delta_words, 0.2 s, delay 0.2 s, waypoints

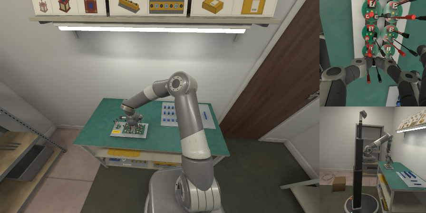R -202 770 514, 1 99 11, 7 -11 99, 0, tips 0 -11 174, 30 95 176, 0 11 177, -30 95 177. Base. Head -7 46. Camera 897, 0 72 70, 100 0 0

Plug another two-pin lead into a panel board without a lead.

R right 1 up 7 tipaway 0 open 7t500496500i500500500m500503500r500501499 B500500501 E500497
